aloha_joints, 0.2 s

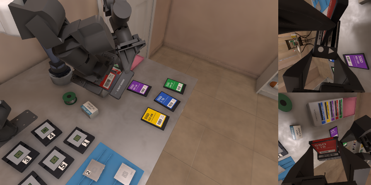R joints 39 0 96 62 67 41, 254 -27 184, 2 52 -86, -5 86 52, 69. L joints 41 -23 131 22 101 89, 321 55 166, 69 -35 -64, -48 44 -76, 59. Camera 560 -291 530, -30 59 -75, 86 51 7
[0.723, -0.400, 2.291, 0.387, 1.762, 1.558, 0.79, 0.673, 0.008, 1.677, 1.081, 1.168, 0.707, 0.92]

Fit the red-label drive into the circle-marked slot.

[0.723, -0.400, 2.291, 0.387, 1.762, 1.557, 0.66, 0.673, 0.047, 1.644, 1.083, 1.186, 0.741, 0.78]
